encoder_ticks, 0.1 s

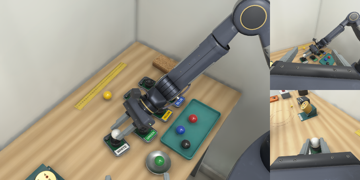R joints -15 55 2 98 100 22 31, 535 110 71, 34 75 -57, 91 -41 0, 31. L joints 66 2 9 128 65 89 41, 336 272 282, 61 -79 -7, -78 -62 10, 110. Torso joints 488. Camera 218 447 812, 39 -53 -75, -79 -61 2
1879,2679,2076,3167,3185,2299,2404,31,2798,2067,2153,3501,2784,3063,2512,110,488

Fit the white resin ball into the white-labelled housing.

1879,2684,2076,3165,3192,2300,2397,22,2798,2067,2153,3501,2784,3063,2512,110,488
